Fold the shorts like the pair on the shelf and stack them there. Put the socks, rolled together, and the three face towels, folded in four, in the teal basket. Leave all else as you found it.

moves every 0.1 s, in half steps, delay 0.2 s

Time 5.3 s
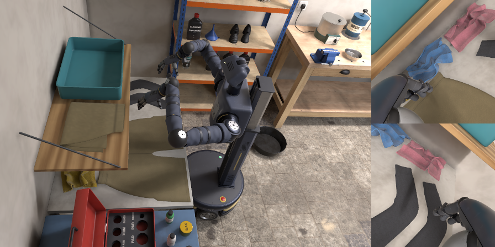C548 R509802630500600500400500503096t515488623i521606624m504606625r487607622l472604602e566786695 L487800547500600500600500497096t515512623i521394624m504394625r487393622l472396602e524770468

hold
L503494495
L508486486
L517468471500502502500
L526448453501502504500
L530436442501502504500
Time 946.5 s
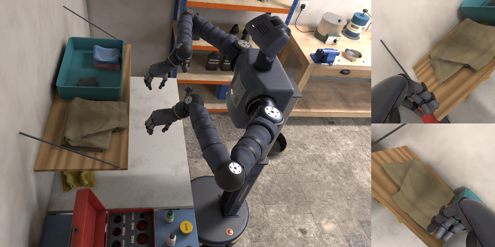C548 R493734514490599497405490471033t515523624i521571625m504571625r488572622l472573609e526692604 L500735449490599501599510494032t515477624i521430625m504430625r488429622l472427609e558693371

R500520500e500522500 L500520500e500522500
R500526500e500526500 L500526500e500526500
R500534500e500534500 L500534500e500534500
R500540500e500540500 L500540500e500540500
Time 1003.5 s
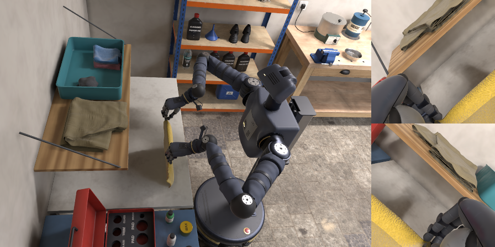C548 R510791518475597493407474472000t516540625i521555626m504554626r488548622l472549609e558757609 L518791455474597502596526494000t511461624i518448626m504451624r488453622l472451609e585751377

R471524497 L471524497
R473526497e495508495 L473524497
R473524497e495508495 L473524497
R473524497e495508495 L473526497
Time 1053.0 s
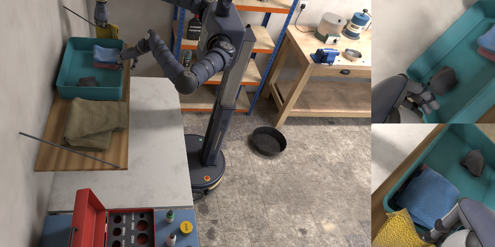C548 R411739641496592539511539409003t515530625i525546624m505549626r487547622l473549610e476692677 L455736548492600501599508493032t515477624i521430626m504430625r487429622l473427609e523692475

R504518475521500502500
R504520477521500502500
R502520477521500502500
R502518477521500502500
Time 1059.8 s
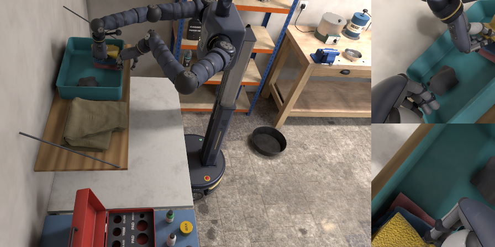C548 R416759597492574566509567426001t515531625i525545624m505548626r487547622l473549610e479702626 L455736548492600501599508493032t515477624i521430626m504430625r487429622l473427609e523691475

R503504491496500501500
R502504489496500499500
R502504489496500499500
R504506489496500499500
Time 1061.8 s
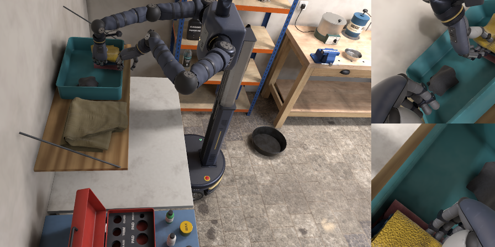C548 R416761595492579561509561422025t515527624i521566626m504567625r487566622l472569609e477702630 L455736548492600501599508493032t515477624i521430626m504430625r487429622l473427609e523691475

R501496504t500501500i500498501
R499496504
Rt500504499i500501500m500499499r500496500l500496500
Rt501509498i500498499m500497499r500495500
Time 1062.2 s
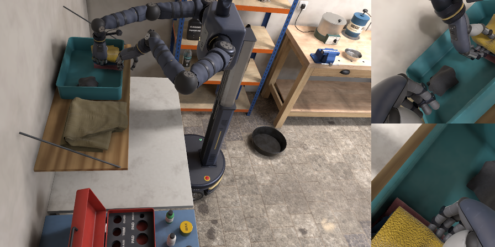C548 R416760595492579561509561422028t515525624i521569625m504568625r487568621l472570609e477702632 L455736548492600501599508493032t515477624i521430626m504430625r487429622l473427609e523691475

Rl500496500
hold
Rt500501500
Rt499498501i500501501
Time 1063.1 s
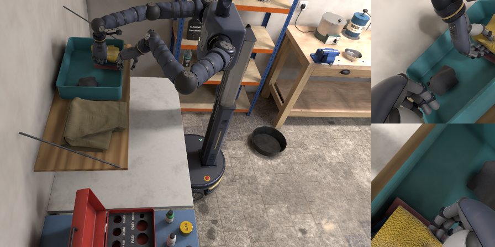C548 R417760595493579561509561421021t515531623i521568626m504566625r487563621l473565609e477702631 L455736548492600501599508493032t515477624i521430626m504430625r487429622l473427609e523691475

R506498477489500498500t500499501
R506498477489500498500
R504498477487500498500t500495501m500503500r500506500l500507500
R504496479486500499500
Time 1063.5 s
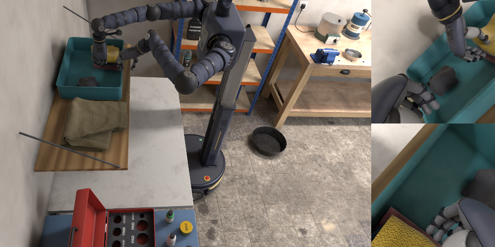C548 R418760590494584555510555417021t515530624i521568626m504565625r487562621l473564609e477702630 L455736548492600501599508493032t515477624i521430626m504430625r487429622l473427609e523691475

R503496485487500498500r500506500
hold
hold
R501496496496500501500
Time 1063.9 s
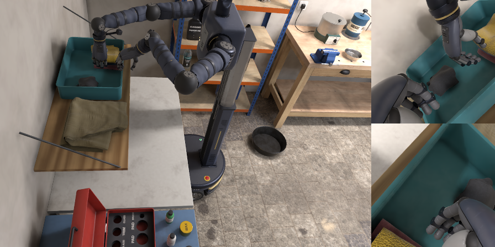C548 R418760586495588548511548413027t515526625i521568626m504568625r487568621l473570609e477703631 L455736548492600501599508493032t515477624i521430626m504430625r487429622l473427609e523691475

R503492491492500499500
R502486487487502498500
R501480486482504499500
R502474487480504500500
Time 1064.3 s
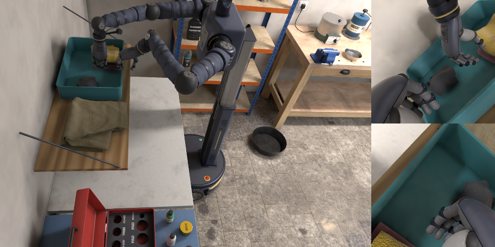C548 R419758584496590543510543410027t515526625i521568626m504568625r487569621l473570609e476702633 L455736548492600501599508493032t515477624i521430626m504430625r487429622l473427609e523691475

R503470491482504499500t500497500i500503500m500503500r500503500l500503500
R504466499482506499500t500496500
R505462505484508499500i500503500m500503500
R504456509484510499500
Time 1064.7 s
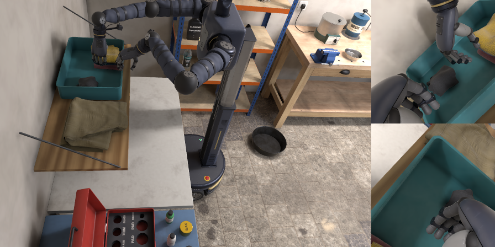C548 R419752582497595530507530405031t515524625i521570626m504570625r487571621l473573609e474702642 L455736548492600501599508493032t515477624i521430626m504430625r487429622l473427609e523691475

R504454511486512499500
R504456513487514498500
R505460515492514499500
R506468519496516501500e499484541
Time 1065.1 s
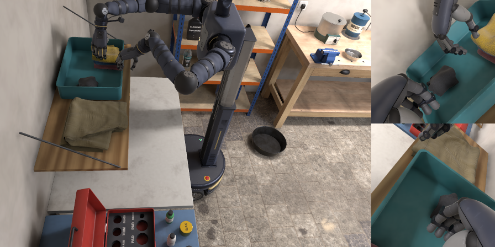C548 R420743584500598520499520402034t515522625i521571626m504571625r487572621l473573609e473700652 L455736548492600501599508493032t515477624i521430626m504430625r487429622l473427609e524691475

R506474521498520500500e499482541
R505478530500524498500
R507480537500528500500
R508482545500530500500
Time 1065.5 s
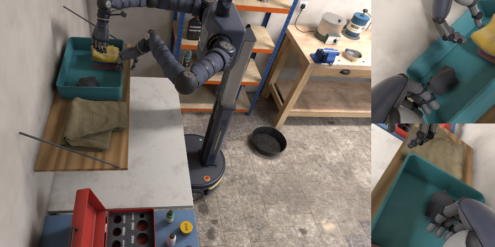C548 R421737588503598517485518403034t515522625i521571626m504571625r487572621l473573609e473697661 L455735548492600501599509493032t515477624i521430626m504430625r487429622l473427609e523691475

R507482548500532500500
R507486550500534500500
R509488549500534500500
R509488547500534500500
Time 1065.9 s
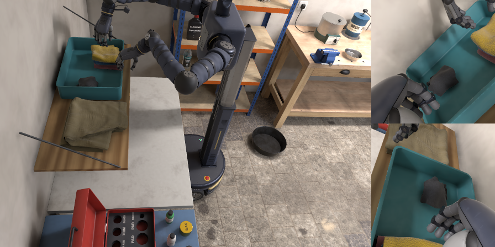C548 R423733598506598516462517409034t515522625i521571626m504571625r487572621l473573609e475695674 L455736548492600501599508493032t515477624i521430626m504430625r487429622l473427609e523691475

R510490543500532500500e517486550
R509490541500530498500e516482542
R509492541500530498500
R511492541500530500500
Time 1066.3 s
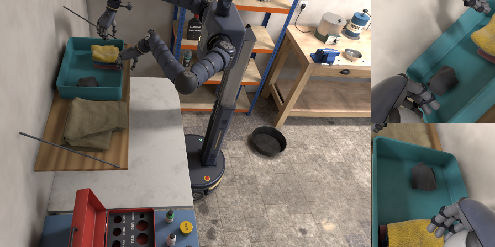C548 R425731608510599514441517421034t515522625i521571626m504571625r487572621l473573609e478693685 L455736548492600501599508493032t515477624i521430626m504430625r487429622l473427609e524691475

R513492538500530500500
R515492538500530500500
R515494538500530500500
R515494538500530500500
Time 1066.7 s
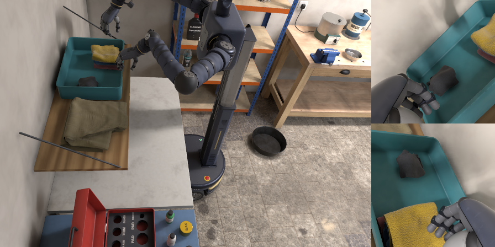C548 R428729616513599511425517436034t515522625i521571626m504571625r487572621l473573609e482691693 L455736548492600501599508493032t515477624i521430626m504430625r487429622l473427609e524691475

R515494538502530500500
R517496538502530500500
R516498534500528500500
R513498526500522500500
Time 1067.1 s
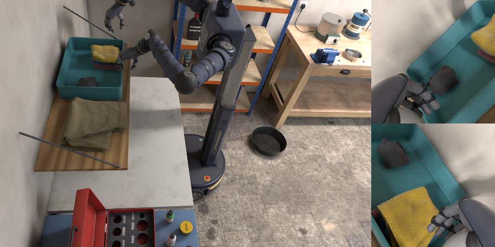C548 R431728624515599508413517455034t515522625i521571626m504571625r487572621l473573609e486690700 L455736548492600501599508493032t515477624i521430626m504430625r487429622l473427609e523691475

R507498517500514498500
R503500508
hold
hold
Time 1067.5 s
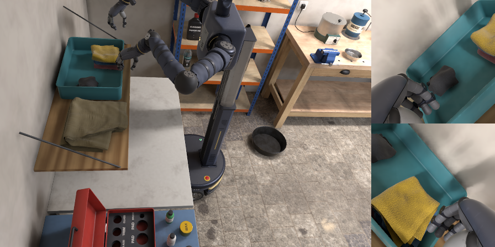C548 R433728628516598506408517465034t515522625i521571626m504571625r487572621l473573609e488690703 L455735548492600501599508493032t515477624i521430626m504430625r487429622l473427609e523691475

hold
R506498499500500502500t500497500i500503500m500503500r500503500l500504500 L504498501t500504500i500495500m500495500r500495500l500496500
R514498498499502504500t500489500i500512500m500511500r500512500l500512500 L507496503t500513500i500487500m500487500r500488500l500488500
R527496493497502507500t500482500i500518500m500517500r501515501l500515500 L513492506t500518500i500482500m500482500r500486500l500482499
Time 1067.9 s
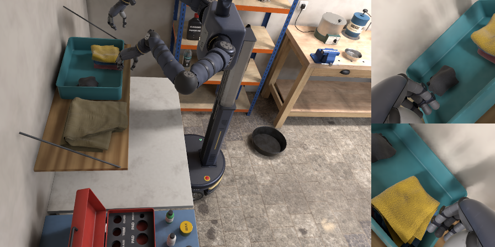C548 R433728628516599506408517465035t515522625i521572626m504572625r487572621l473574609e488690703 L455736548492600501599508493033t515478624i521429626m504429625r487428622l473426609e524691475

R539494489497502509500r500515500e513492516 L520488509r500486500
R543494488498502511500m500508500e513492516 L522488510500500502500
R543494488496504511500e513494516 L522488508l500499500
R543494488496504511500r500501500l500501500 L520486509
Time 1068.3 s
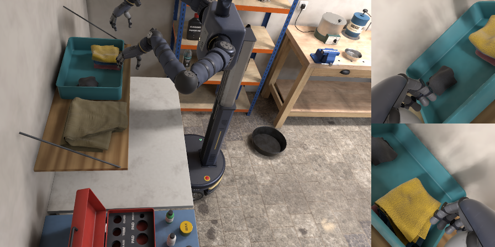C548 R440727626510599504406511466069t515505625i521589626m504588625r487589622l472589609e490689706 L458734550491600501599509493068t515495624i521412626m504412625r487412622l472408608e524691475

R543496488496502511500 L520488509
R541496489498502511500l500502500 L520488509
R541494489497502509500 L522488508500498500500
R543494488496502509500 L522488508
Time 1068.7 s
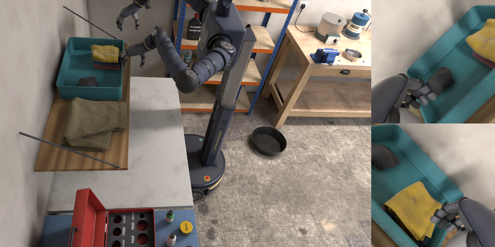C548 R449726623501600501405502468071t515504625i521589626m504589625r487590622l472591609e493688709 L463731551491600501599509493069t515496624i521411626m504411625r487411622l472409609e524689475

R545496488496504511500 L522488508500500502500
R543496488498504511500 L520488511
R541494489497502509500 L520488509
R529496491497502507500 L516492507
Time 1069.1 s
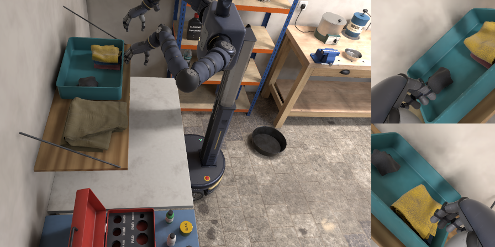C548 R457725621493600499405493471071t515504625i521589626m504589625r487590622l473589609e493688709 L467728553489599501599511494069t515496624i521411626m504411625r487411622l473409609e525688475

R517498495 L509494504
R508500497500500502500
hold
R500500500
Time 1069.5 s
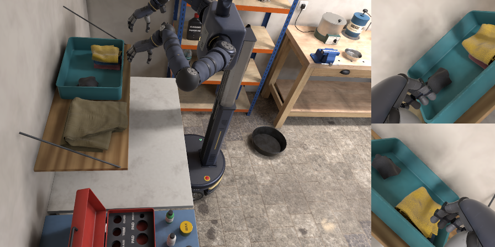C548 R462725619490599498405489472071t515504625i521589626m504589625r487590622l473589609e493687709 L470727554489599501599511494069t515496624i521411626m504411625r487411622l473409609e524687475

hold
hold
hold
hold
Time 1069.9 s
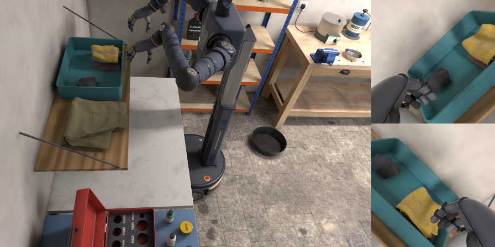C548 R462725619490599498405489472071t515504625i521589626m504589625r487590622l473589609e493687709 L469727554490599501599510494069t515496624i521411626m504411625r487411622l473409609e524687475

hold
hold
hold
hold
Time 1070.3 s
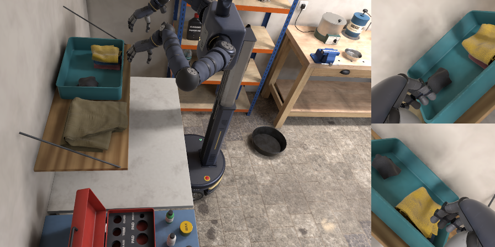C548 R462725619490599498405489472071t515504625i521589626m504589625r487590622l473589609e493687709 L469727554490599501599510494069t515496624i521411626m504411625r487411622l473409609e524687475

done
